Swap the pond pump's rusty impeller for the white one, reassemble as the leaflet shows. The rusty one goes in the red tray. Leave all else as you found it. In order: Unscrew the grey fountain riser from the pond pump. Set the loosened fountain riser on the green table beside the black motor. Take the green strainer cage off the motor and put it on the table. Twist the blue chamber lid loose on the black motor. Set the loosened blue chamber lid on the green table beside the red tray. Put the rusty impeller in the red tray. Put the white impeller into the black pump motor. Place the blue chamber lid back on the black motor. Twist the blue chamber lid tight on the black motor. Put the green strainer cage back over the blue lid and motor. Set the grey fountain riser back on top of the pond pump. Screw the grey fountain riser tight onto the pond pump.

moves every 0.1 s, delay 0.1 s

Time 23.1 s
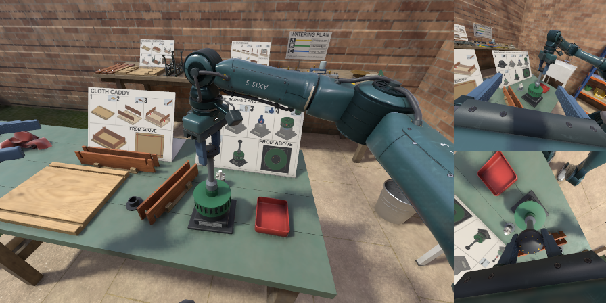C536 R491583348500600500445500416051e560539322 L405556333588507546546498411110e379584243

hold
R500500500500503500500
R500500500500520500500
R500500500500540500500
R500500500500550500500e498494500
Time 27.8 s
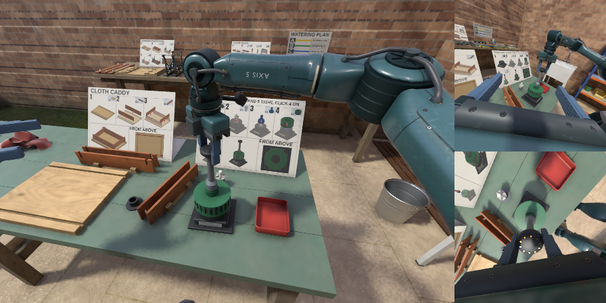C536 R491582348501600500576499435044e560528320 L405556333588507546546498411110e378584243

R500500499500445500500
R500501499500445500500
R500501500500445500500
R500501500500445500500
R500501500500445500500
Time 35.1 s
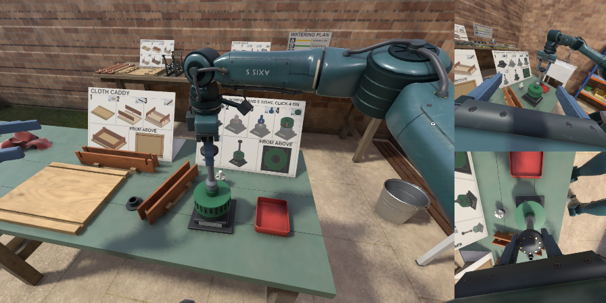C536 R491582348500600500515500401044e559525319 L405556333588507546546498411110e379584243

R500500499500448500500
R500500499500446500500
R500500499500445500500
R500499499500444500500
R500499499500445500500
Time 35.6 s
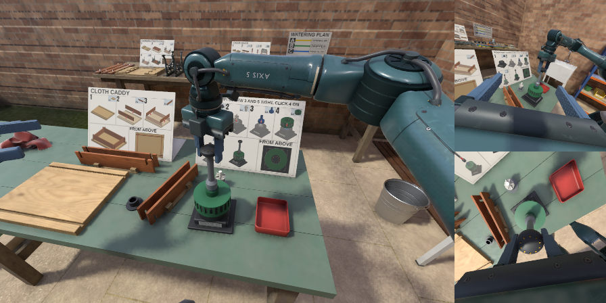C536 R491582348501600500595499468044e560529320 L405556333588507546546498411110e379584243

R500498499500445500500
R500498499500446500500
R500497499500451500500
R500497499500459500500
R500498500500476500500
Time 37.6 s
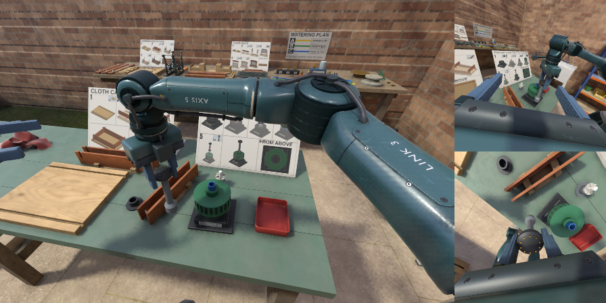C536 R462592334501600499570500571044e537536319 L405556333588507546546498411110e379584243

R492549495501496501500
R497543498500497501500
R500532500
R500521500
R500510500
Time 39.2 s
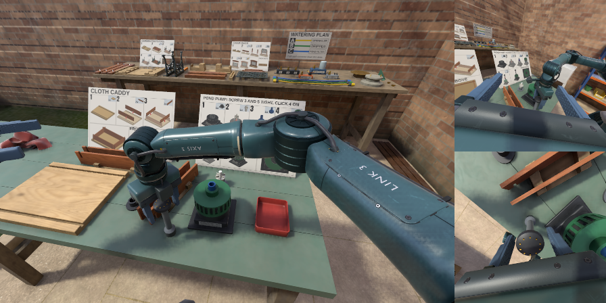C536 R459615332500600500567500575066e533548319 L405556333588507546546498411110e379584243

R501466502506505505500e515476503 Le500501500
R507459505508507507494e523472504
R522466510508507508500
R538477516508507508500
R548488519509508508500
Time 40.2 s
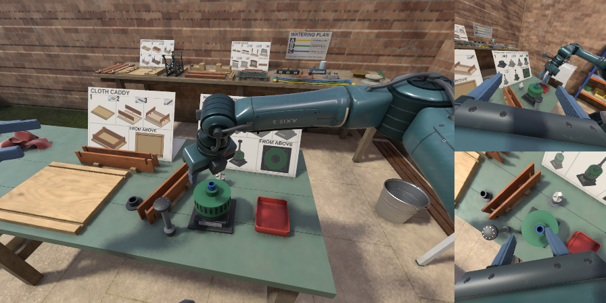C536 R490595346478592533583500556060e577536319 L405556333588507546546498411110e378584243

R503511502502502501500
hold
hold
hold
R499509502
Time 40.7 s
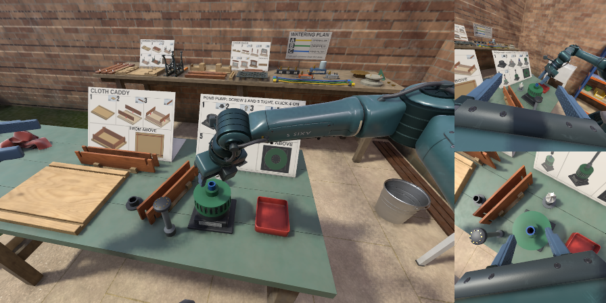C536 R492599346477591536584500554060e578538319 L405556333588507546546498411110e378584243

R498518503
R497523504
R497523504
R498520503
R498514502e498504501
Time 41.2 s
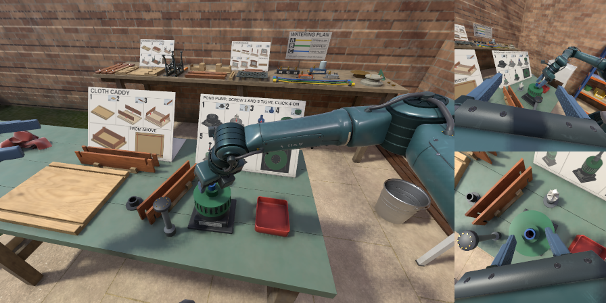C536 R491609348477591536584500554060e576544320 L405556333588507546546498411110e379584243

R499507501
hold
hold
R500500500500500500465
hold
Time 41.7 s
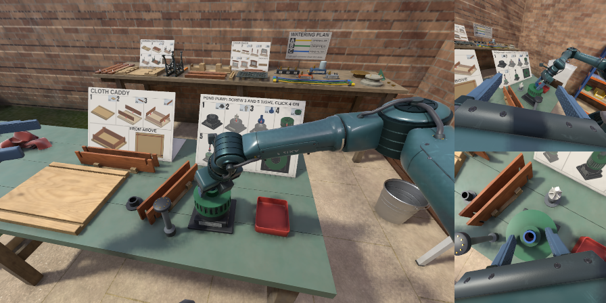C536 R490612348477591536584500554059e575544321 L405556333588507546547498412110e378584243

hold
hold
hold
hold
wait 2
R500490499
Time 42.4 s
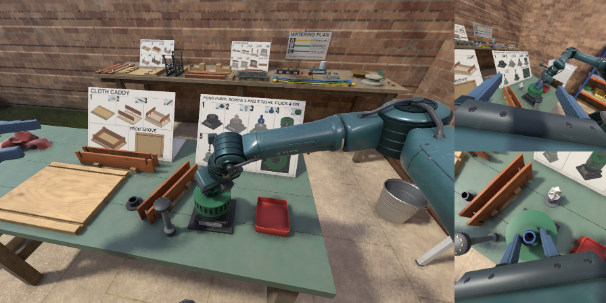C536 R490612348477591536584500554039e575544321 L405556333588507546546498411110e378584243

R500479499
R500469500
R500465501
R500464500
R501464501
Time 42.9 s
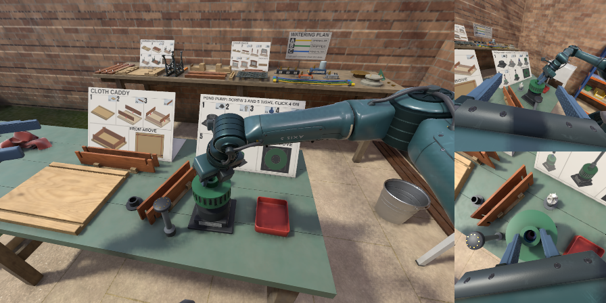C536 R490598348477591536584500554039e577537319 L405556333588507546546498411110e379584243

R505462505500503500500e505479495
R512463511500505500500
R524481521500506500500
R534504530500507500500
R538518534500507500500
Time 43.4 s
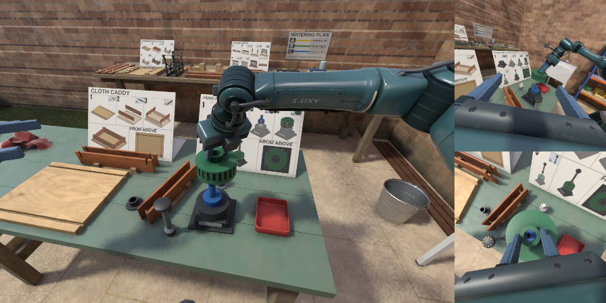C536 R498583355480591537588500548039e583532317 L405556333588507546546498411110e379584243

R538523533500507500500
R537525532501507500500
R536526531501507500500
R533531528500507500500e508513498
R528537524500507500500e505514499
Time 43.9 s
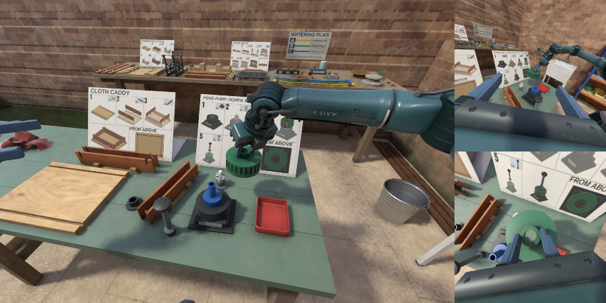C536 R516595371484590540593500537039e591539315 L405556333588507546547498411110e378584243

R521544517501507499500
R514548511501506499500
R506545505500506500500
R502540502500505500500
R501531500
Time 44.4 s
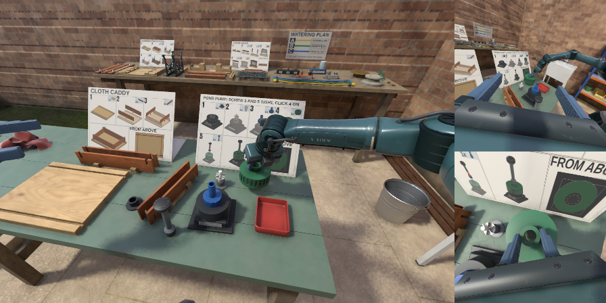C536 R526620380490591541597500524039e590551315 L405556333588507546547498412110e378584243

R500521499
R500510500
hold
hold
hold
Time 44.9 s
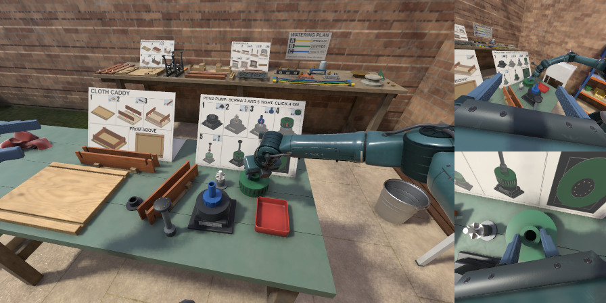C536 R526627380491590542597499523039e589554316 L405556333588507546547498412110e379584243

R500502499500500500514
R500501499500500500521
hold
hold
hold
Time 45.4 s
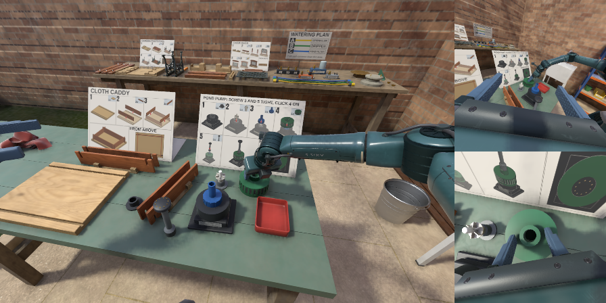C536 R526628380491590542597499523060e589554316 L405556333588507546546498411110e379584243

R500497500
R500488500
R500478500499501500517e502487500
R500474499497506500500e499484501
R498472497495511499500
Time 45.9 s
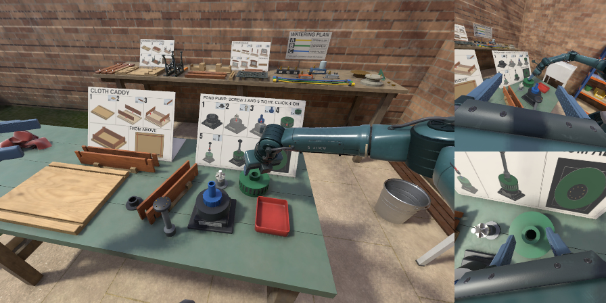C536 R527619380492591541598500519071e590549316 L405556333588507546546498411110e378583243

R493471493494514499500
R489472489493515500500
R484475484492516500500
R480479482492516500500
R476485479493516500500
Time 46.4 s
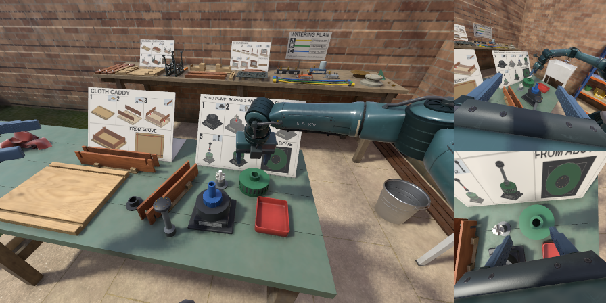C536 R520605373503596529600500490077e581542319 L405556333588507546546498411110e378584243

R475489478493516501500
R474490477493515502500
R474490477493515502500
R474491477493516502500
R473491478493516503500e479495503
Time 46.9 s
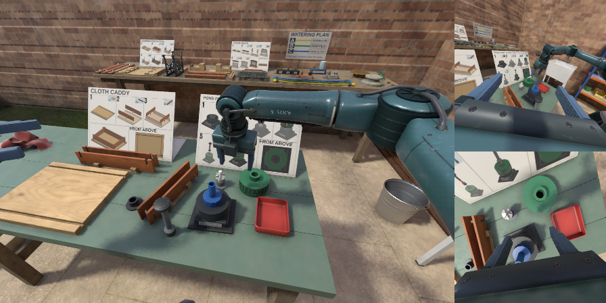C536 R506600360507599515592499461077e570540321 L405556333588507546546498411110e379584243

R472491477493516504500e481495502
R473493477494515504500e484496501
R476501480494514504500e487502501
R480509484495514504500
R488513490496511503500
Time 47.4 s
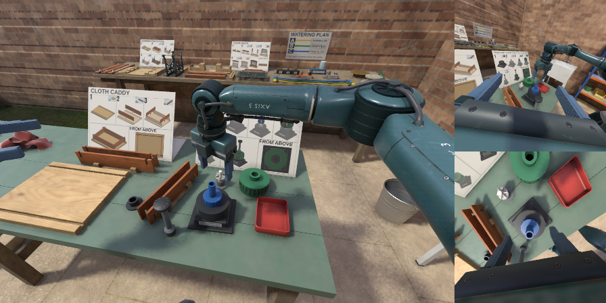C536 R492598349502600502577500436077e561540322 L405556333588507546546498411110e379584243

R495513495497507502500
R499508499
hold
hold
R500508501500507500500
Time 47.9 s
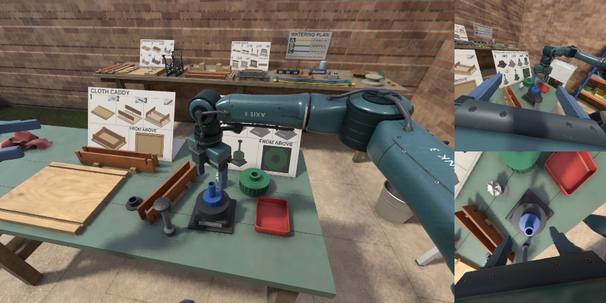C536 R491602348501600499573499432077e561542322 L405556333588507546546498411110e378584243

R500517501500514500500
R500526500500516500500
R500531500501515500500
R500530500501515500500
R500524500500516500500
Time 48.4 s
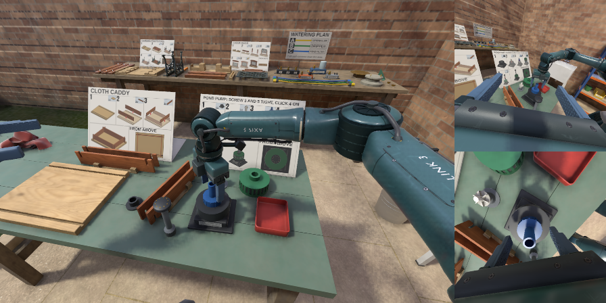C536 R491616348501600500551500414077e560548323 L405556333588507546547498411110e378584243

R500518501500516501500
R500513501500514501500
R500507500500509500500
hold
hold
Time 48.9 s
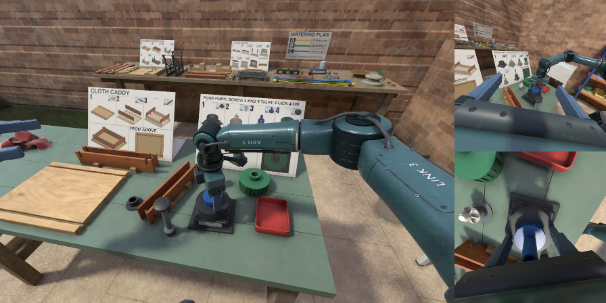C536 R491622348500600500532500405077e559552323 L405556333588507546546498411110e379584243

R500500500500500500465
hold
hold
hold
hold
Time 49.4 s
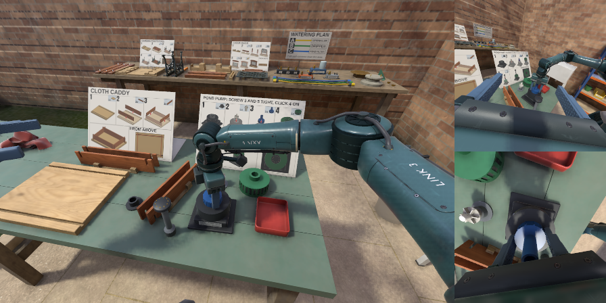C536 R491622348500600500532500405056e559552323 L405556333588507546546498411110e379584243

hold
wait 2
R500499499500477500500
R500499499500454500500
R500499499500444500500
R500499499500443500500
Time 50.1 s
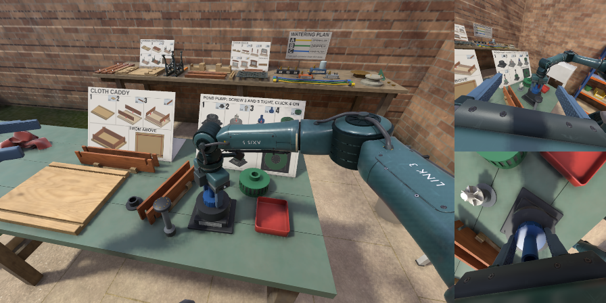C536 R491622348500600500569500427056e559552323 L405556333588507546546498411110e379584243

R500499499500444500500
R500499499500444500500
R500499499500445500500
R500499499500445500500
R500499499500444500500
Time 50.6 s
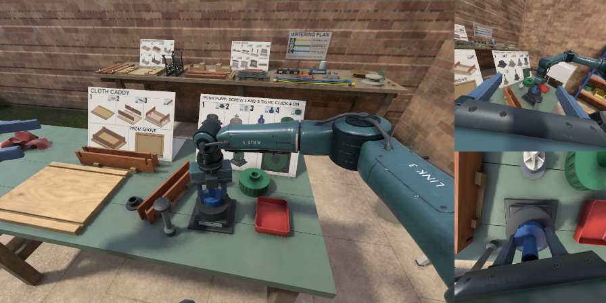C536 R491621348500600500594500533056e559552323 L405556333588507546546498411110e379584243

R500499499500444500500
R500499499500444500500
R500499499500444500500
R500499499500444500500
R501499499500444500500
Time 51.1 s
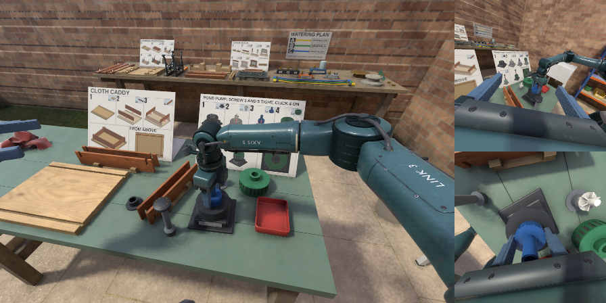C536 R491621348500600499528501596056e559552323 L405556333588507546546498411110e379584243

R501499499500444500500e501496500
R500499499500445500500
R500499499500444500500
R500499499500444500500
R500499499500444500500
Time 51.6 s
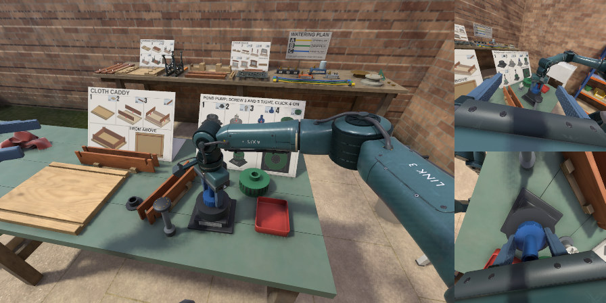C536 R491621348500600499424501565056e559552323 L405556333588507546546498411110e379584243

R500499500500444500500
R500499500500444500500
R500499500500444500500
R500499499500445500500
R500499499500445500500
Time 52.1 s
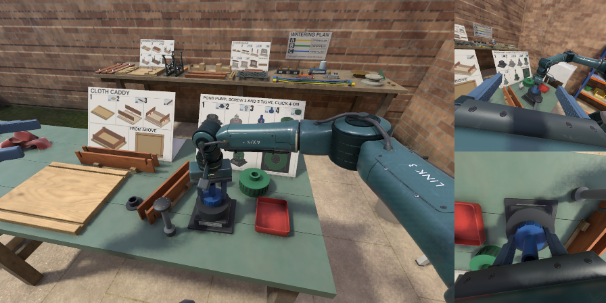C536 R491621348500600500406500466056e559552323 L405556333588507546546498411110e379584243

R500499499500445500500
R500499500500450500500
R500499500500469500500
R500499499500489500500
R500499499500498500500
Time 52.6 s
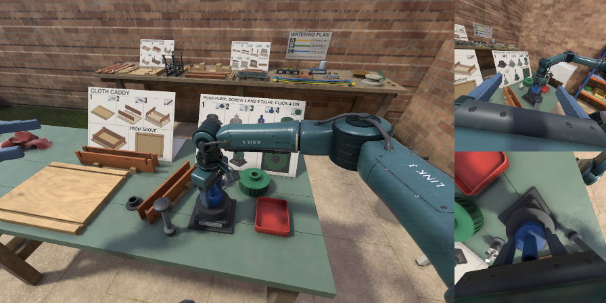C536 R491621348500600500449500414056e560552323 L405556333588507546546498411110e379584243

hold
R500499499500500500515
R500499499500500500511
hold
hold
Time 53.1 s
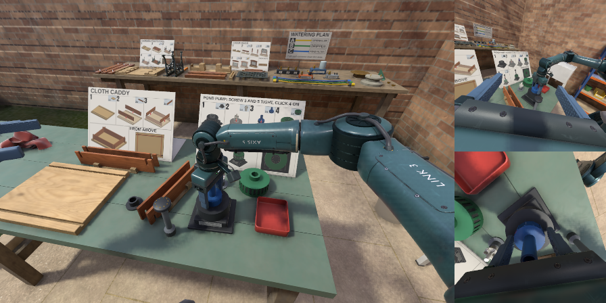C536 R491620348500600500450500414067e560552323 L405556333588507546546498411110e378584243

R500500501500504500500
R500500501500522500500
R500500500500541500500
R500501500500551500500e500497500
R500501500500554500500
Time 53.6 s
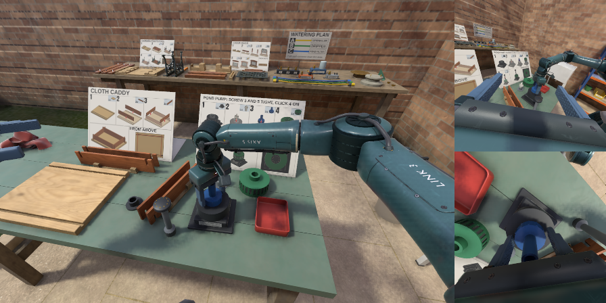C536 R491620348501600500413500451067e559551323 L405556333588507546546498411110e378583243

R500500500500555500500
R500500500500555500500
R500500500500555500500
R500500500500554501500
R500500500500554501500
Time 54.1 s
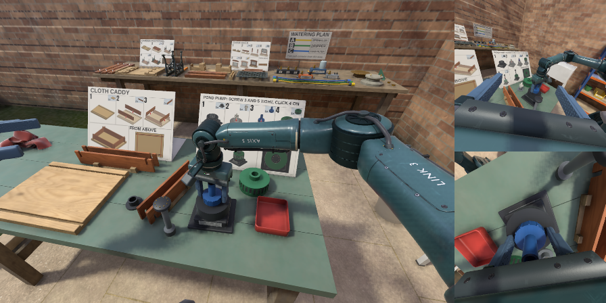C536 R491620348500600500413500550067e559551323 L405555333588507546546498411110e378583243

R500500500500555500500
R500500500500555500500
R500500500500555500500
R500500500500555500500
R500500500500555500500e500496500
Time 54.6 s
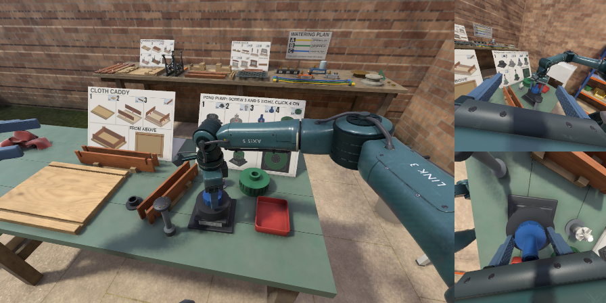C536 R491620348500600500500500600067e560552323 L405555333588507546546498411110e378583243

R500500499500555500500
R500500500500555500500
R500501500500555500500
R500500500500555500500
R500500500500555500500
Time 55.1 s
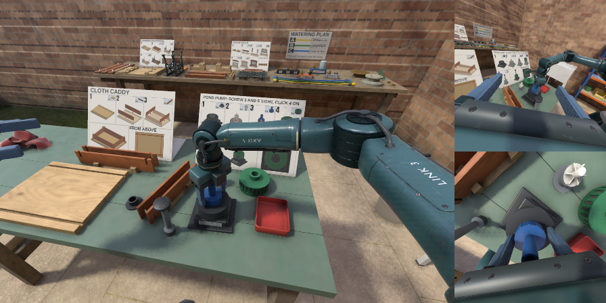C536 R491620348500600500586500550067e559551323 L405555333588507546546498411110e378583243

R500500500500555500500
R500500500500555500500
R500500500500555500500
R500500500500555500500
R500500500500555500500
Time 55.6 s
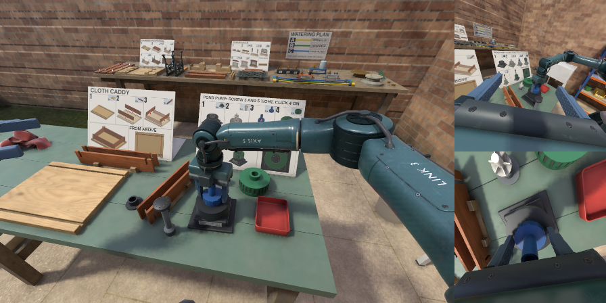C536 R491620348500600500587500450067e560551323 L405555333588507546546498411110e378583243

R500500500500555500500
R500500500500555500500e499496500
R500500500500553500500
R500500500500548500500
R500501500500530500500
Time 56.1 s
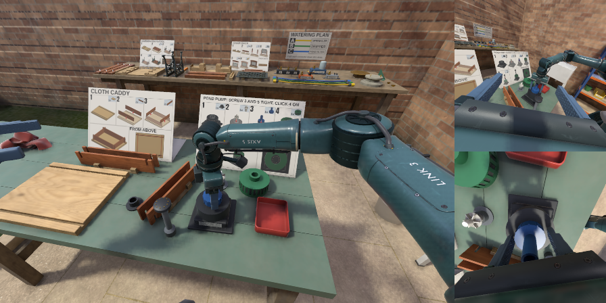C536 R491621348500600500505500400067e559551323 L405556333588507546547498411110e379584243

R500500500
hold
R500500500500500500475
hold
hold
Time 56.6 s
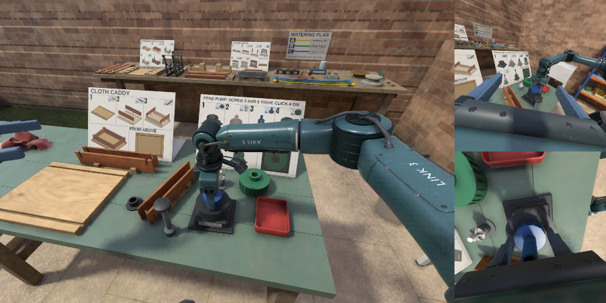C536 R491621348500600500495500400057e559551323 L405556333588507546546498411110e379584243

hold
hold
hold
R500500499499485500500
R500500499499469500500
R500500499500457500500
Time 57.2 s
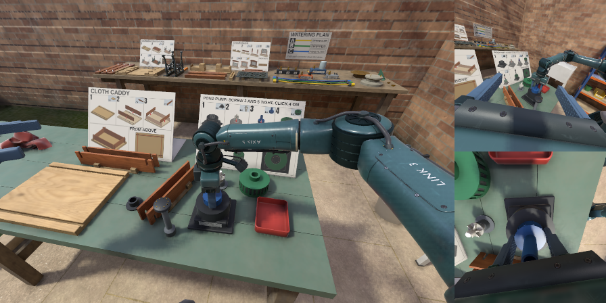C536 R491621348500600500518500402056e559551323 L405556333588507546546498411110e379584243

R500500499500450500500
R500500499499446500500
R500500499500445499500
R500500499500445499500
R500500499499445499500
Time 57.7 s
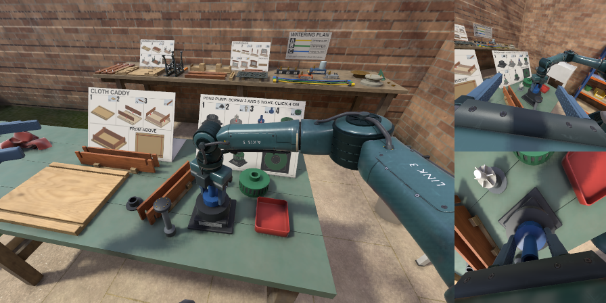C536 R491621348500600500593500462056e560552323 L405556333588507546546498411110e379584243

R500500499499444499500
R500500499500444499500
R500500499500445499500
R501500499500446499500
R501500499500445499500
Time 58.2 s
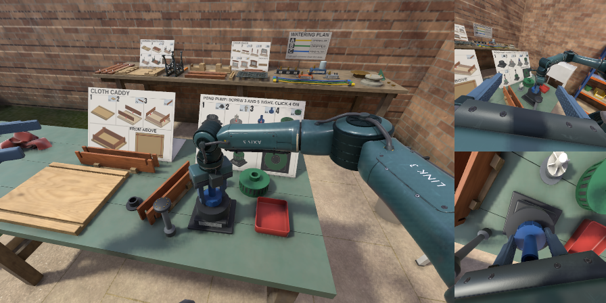C536 R491621348500600500579501561056e560552323 L405556333588507546546498411110e379584243

R500500499500445499500
R500499499500445499500
R500499499501445499500
R500498499501445500500
R500498499501445500500
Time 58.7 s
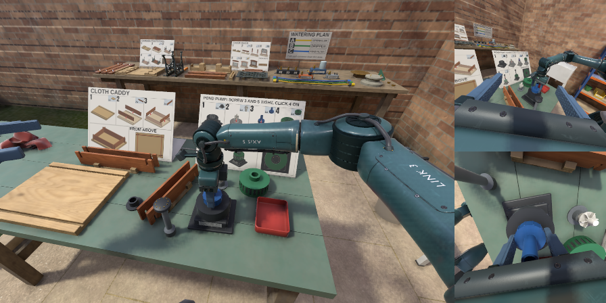C536 R491621348500600499487501599056e560552322 L405556333588507546546498411110e379584243

R500497500501445500500
R500497500501446500500
R500496500501453500500
R500496499501464500500
R501498500500480500500
